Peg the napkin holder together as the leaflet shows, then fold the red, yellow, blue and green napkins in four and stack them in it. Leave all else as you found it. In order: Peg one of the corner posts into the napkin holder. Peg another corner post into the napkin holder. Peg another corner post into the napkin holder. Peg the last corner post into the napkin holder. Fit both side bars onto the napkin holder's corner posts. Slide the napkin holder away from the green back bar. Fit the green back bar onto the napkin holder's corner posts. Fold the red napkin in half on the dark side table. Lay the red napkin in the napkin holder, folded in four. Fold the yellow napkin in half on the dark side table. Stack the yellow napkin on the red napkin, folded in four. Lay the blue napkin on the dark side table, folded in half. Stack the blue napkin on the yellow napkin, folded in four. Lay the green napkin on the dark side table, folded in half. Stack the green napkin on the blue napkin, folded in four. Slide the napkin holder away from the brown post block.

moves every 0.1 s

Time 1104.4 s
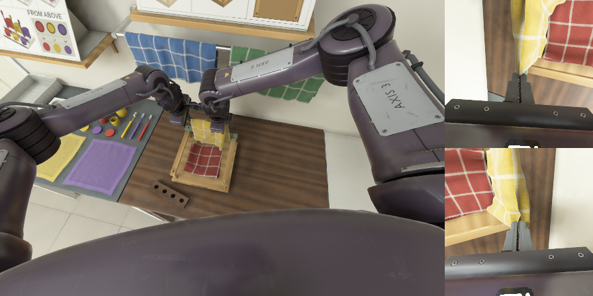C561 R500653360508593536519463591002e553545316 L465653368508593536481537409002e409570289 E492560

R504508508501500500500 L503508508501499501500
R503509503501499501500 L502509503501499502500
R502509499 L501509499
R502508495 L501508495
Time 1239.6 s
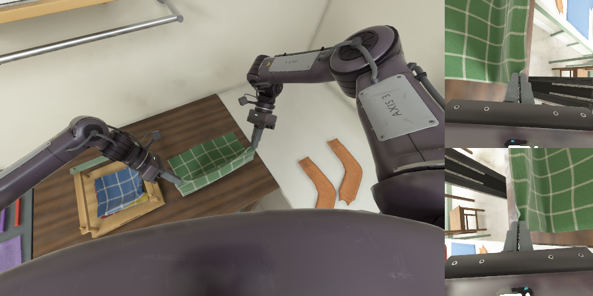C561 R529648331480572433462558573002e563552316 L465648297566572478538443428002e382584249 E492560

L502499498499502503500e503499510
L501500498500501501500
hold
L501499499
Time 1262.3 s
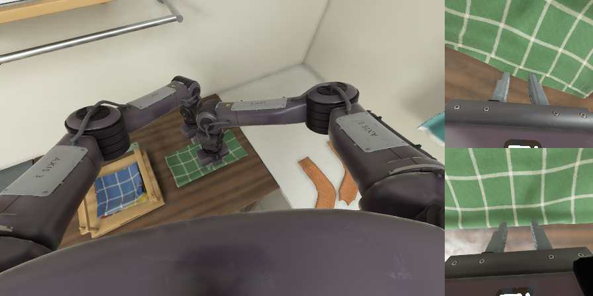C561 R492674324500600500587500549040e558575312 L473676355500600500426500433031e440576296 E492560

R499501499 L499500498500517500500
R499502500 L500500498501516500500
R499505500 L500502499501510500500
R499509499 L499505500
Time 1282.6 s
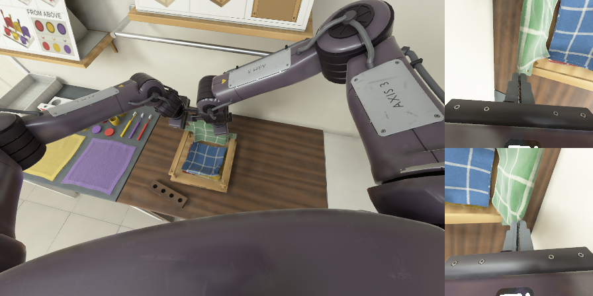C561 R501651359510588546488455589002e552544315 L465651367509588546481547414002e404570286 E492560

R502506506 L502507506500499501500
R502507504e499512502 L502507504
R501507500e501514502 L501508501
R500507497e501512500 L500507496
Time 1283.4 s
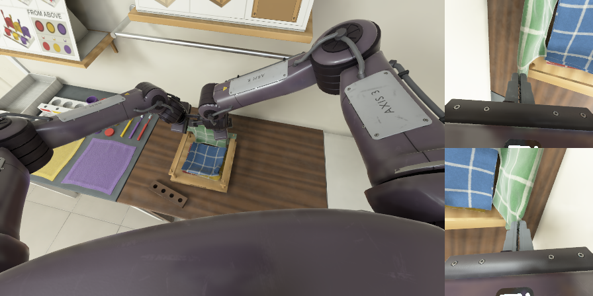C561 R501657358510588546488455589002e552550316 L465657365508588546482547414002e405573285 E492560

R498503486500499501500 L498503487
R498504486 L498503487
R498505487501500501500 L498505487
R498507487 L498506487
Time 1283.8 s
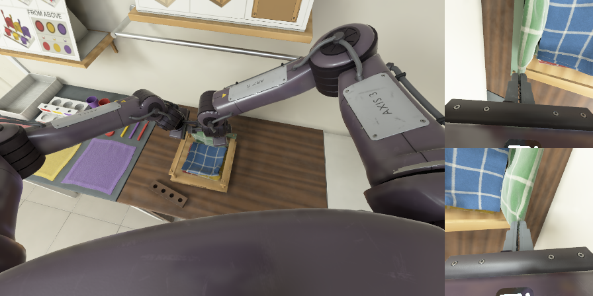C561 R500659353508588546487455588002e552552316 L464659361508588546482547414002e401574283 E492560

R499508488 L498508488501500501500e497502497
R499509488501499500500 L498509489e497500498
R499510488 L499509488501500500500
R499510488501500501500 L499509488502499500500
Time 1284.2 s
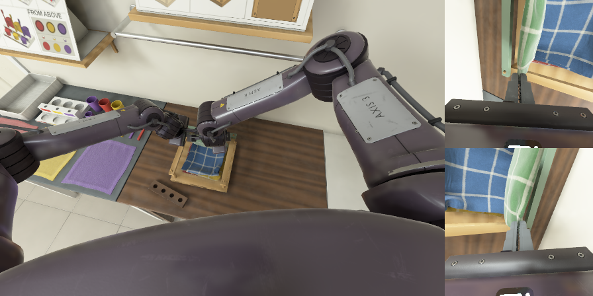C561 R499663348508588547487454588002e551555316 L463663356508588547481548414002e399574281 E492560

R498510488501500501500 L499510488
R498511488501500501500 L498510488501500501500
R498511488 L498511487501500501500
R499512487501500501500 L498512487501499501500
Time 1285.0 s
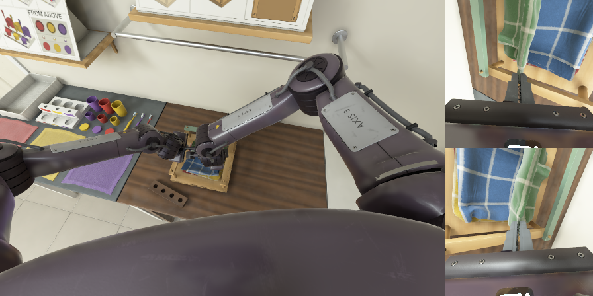C561 R496674338506587549490451587002e547564315 L461673346505587550482550415002e396579276 E492560

R499511487501501501500e502517497 L499511488501500501500
R499511488502501502500 L498511487502500501500
R498511487502502502500 L498511487
R498510487502502502500 L498511487502499500500
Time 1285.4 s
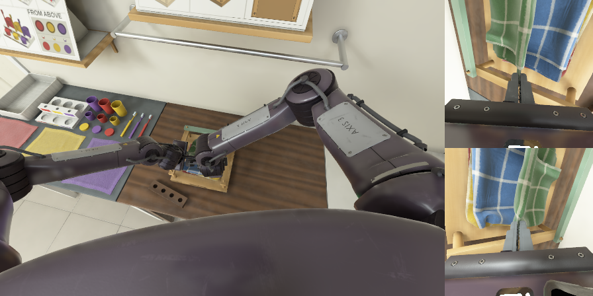C561 R495679332505586551493449586002e547570313 L459679340503586551482551416002e395581274 E492560

R498510487502502502500 L498511487
R498511487501502502500 L498511487502500501500
R499510487501502502500 L499510488
R499508489501502502500 L499509489501500500500
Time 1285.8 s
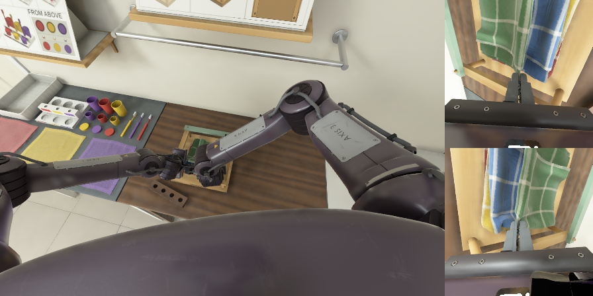C561 R494684327504585553497447585002e545575311 L459684335503584554482553417002e395582272 E492560

R499507490501503502500 L499509489
R499507490501503502500 L498508489501500500500
R498507490501503502500 L498508490
R499507491501503502500 L499507491501500500500
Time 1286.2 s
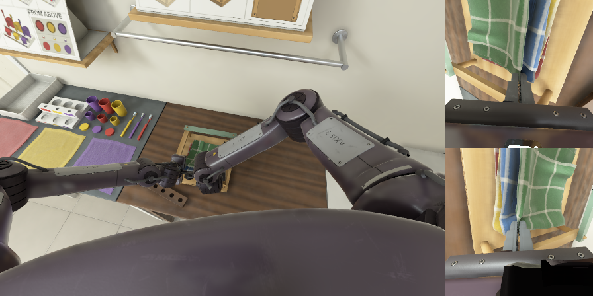C561 R493688323504584554503446584002e544580309 L457688330503584554482554418002e394584270 E492560

R500505493501502501500 L500506492
R500503495501501501500 L500504494
hold
R501500499
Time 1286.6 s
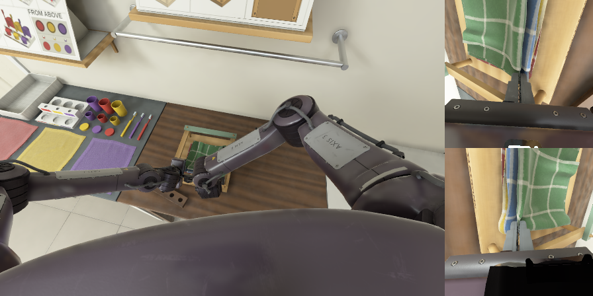C561 R493689321504583555505445583002e544582308 L457690328503584555482554418002e394584270 E492560

hold
hold
R501498499500500500522 L501498499500500500522e501497503
R501497499 L501497499
R501497499 L501497499
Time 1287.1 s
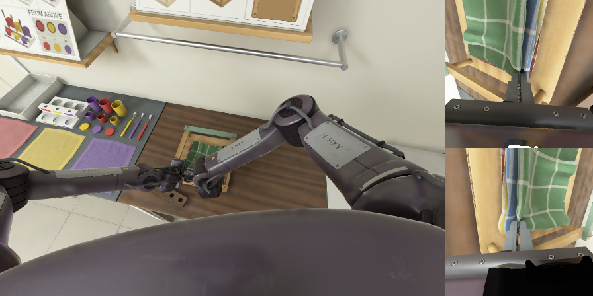C561 R493689321504584555505445583002e544582308 L457690328503584555482554418002e394584271 E492560

R501497499 L501497499
R501498499
R501499498
R500499494 L499499495
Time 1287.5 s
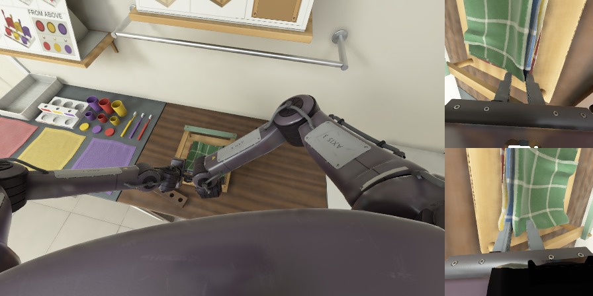C561 R493689321504584555505445583024e544582309 L457689328503584555482554418024e394584270 E492560

R499498490e495501499 L498498490
R498496487 L498496487
R498493487 L499493487
R498487488 L499487488
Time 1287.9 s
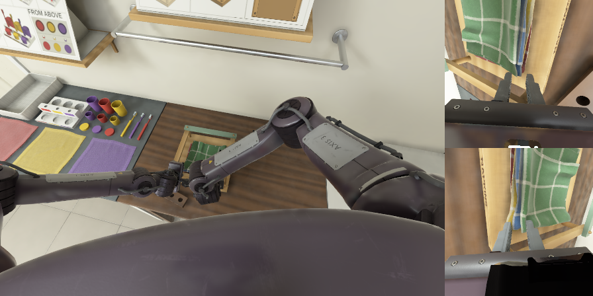C561 R492686316504584555505445583024e543583308 L456687323503584555482554418024e391582268 E492560

R499480490 L499479490
R501472494 L499472494
R501468498e501488505 L501468498e490486495
R501466500e494477508 L501466501e491486496
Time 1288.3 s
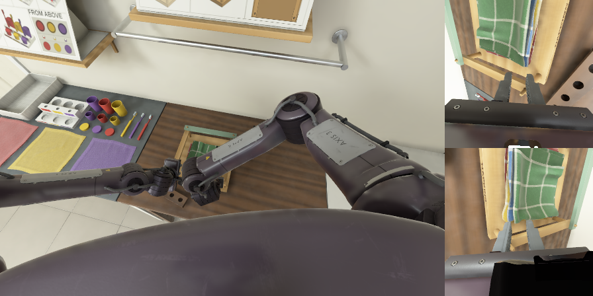C561 R491674314504584555505445583024e544580309 L456675321503584555482554418024e386577265 E492560

R501467502e489469509 L501468501e492488496
R502473502e489470507 L501474501
R501481501e491477504 L502481502
R501491500e494486502 L502490501
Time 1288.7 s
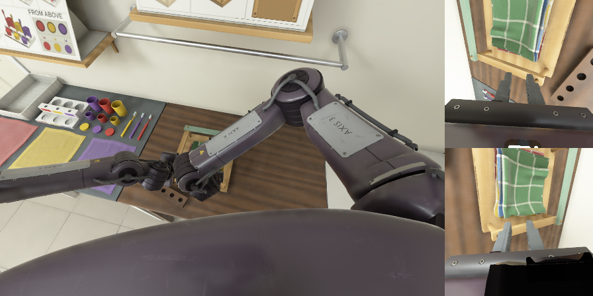C561 R491664315504583555505445583024e540568313 L456665322503584555482554418024e384573264 E492560

R502497499
hold
hold
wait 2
R505499498499500500500 L502500497500497498503
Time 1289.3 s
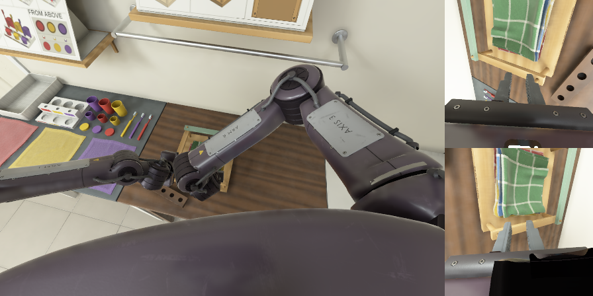C561 R492664315504584555505445583024e539567313 L456664322503584555482554418024e384573263 E492560

R511498496498500501506e508490504 L504501496499493496507
R517498495497499501500e510483505 L505502495498488493500
R521498494497498501510e514480507 L506502494498486492505
R522497493496498502500e520483505 L506503494498485491500
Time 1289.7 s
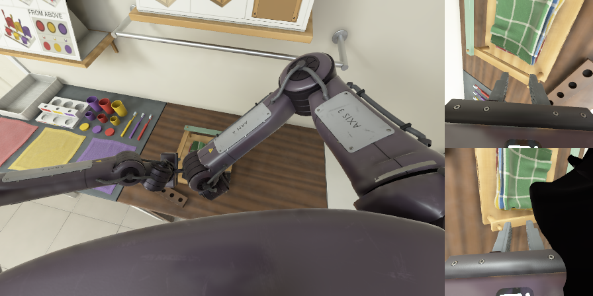C561 R498663313503586552505448586025e543561315 L457666320502585553501553415034e384576263 E492560

R523497493496498502514e526485506 L506503494498485491505
R523498493496498501500 L506503493498485491500
R522498494496498501504 L506503493497484491504
R522497493496498502500 L505503494497484491500
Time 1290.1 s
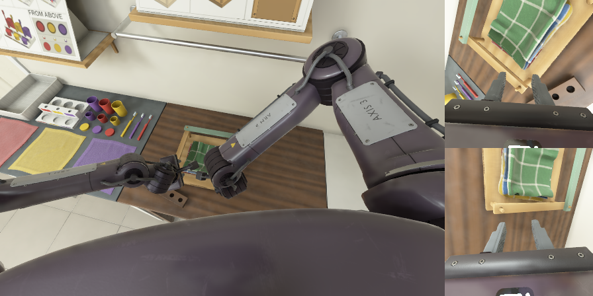C561 R506663311500588547503453588043e554556316 L459667318502586551525549416043e385580261 E492560

R522497493496498502504e538495499 L506502494498485491504
R522498493496498502500e545501496 L506503493498485491500
R522498493496499501504e547504493 L506503493498485491504
R522497493496499501500e547504489 L506502494498485492500
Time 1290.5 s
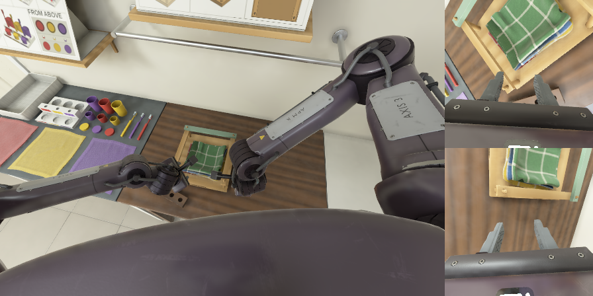C561 R516661308496591541502459591051e572555314 L461668315503588548550540423051e386584259 E492560

R522498493496498502504e549502485 L506503494497485492504
R522498493496498502500e548502481 L506504493497485491500
R521496493496498502505e546500477 L506503494498485491505
R521497492496498501500e544502475 L505503494498485491500
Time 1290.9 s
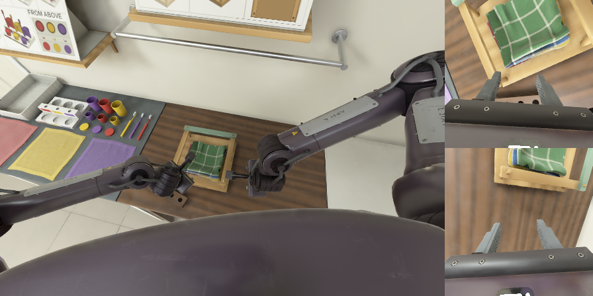C561 R526660305492593535500465594060e593556306 L464670313504589545574528438060e387588257 E492560

R522498492496498501503e542503470 L505505494498485491500
R523498493496498502500e543501464 L507512492498485491500
R524498494496498502503e541500461 L510520490498486492500
R524498494495498502500e536501459 L511524489498487492500
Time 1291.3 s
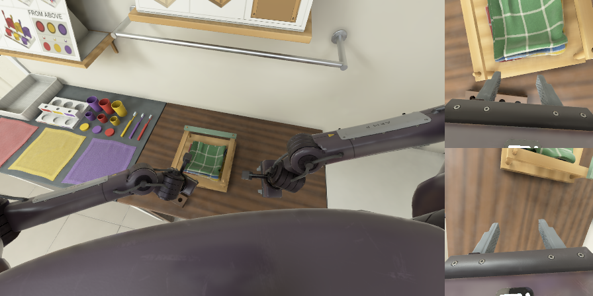C561 R536660303489595528498471596066e611557291 L467676310506590543589515457060e389593255 E492560

R524498494495498502503e531500459 L511524490498487492500
R524498494496498502500 L509524491498486492500
R522498494496498502500 L508524491498487492500
R515498495497498501500 L505521493499491494500
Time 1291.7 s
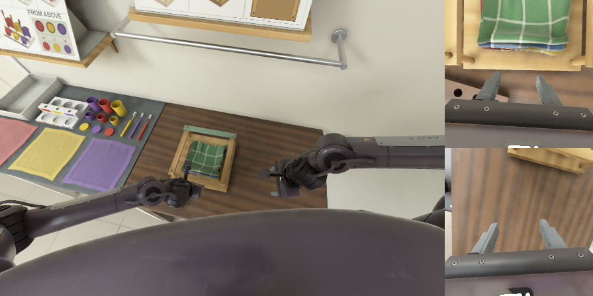C561 R546658301485597521496478597069e623556274 L471687306508591541597503475060e392598253 E492560

R509498496 L503518496500496497500
R505499497 L501516498e506503505
R504499498 L500515500
R503499498 L499515500
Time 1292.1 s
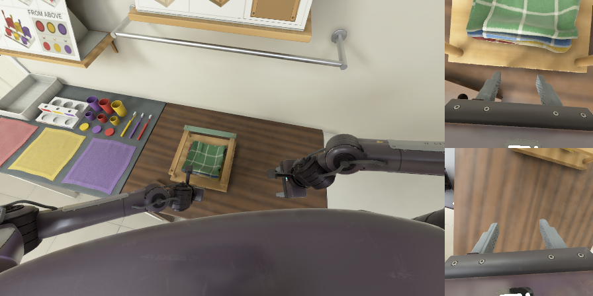C561 R549658300485597520495479598069e625555269 L472694306509591541598500479060e395600254 E492560

R503499498 L499515498
L500510499
R501499498 L500506499
L499503499
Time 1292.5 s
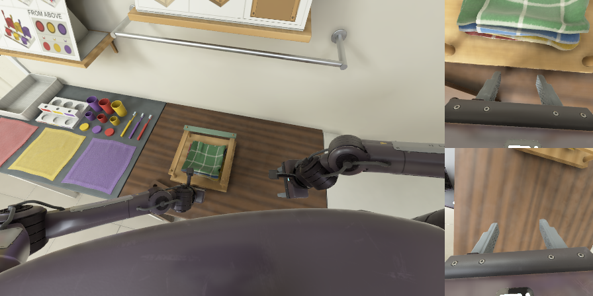C561 R550658299485597520495479598069e626555267 L472699306509591541598500479060e396602254 E492560

hold
R499500499
hold
hold
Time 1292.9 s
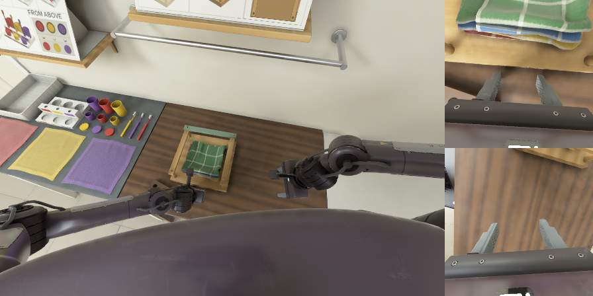C561 R550658299485597520495479598069e626555267 L472700306509591541598500479060e396602254 E492560

hold
L499500500
R498499499 L498500500
hold
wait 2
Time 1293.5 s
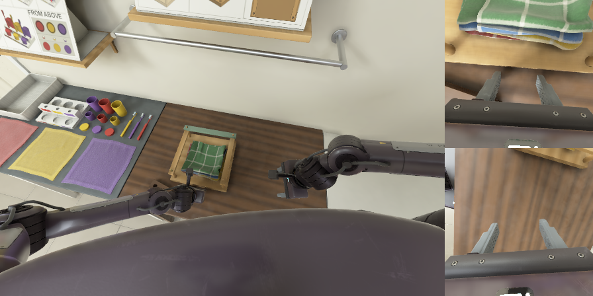C561 R550658299485597520495479598069e626555268 L472700306509591541598500479060e396602254 E492560

hold
L500500501
L500500502
L501499503
L501499505
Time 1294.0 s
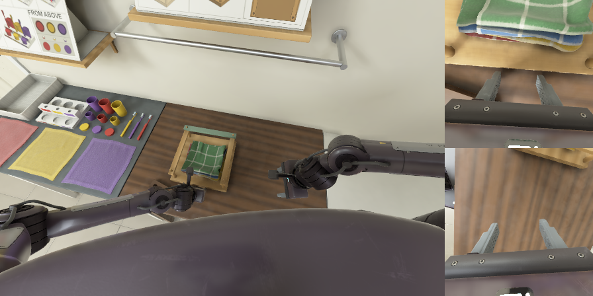C561 R550658299485597520495479598069e626555268 L472700307509591541598500479060e397602254 E492560

L501499505
L500500504
L500499505
L501499507
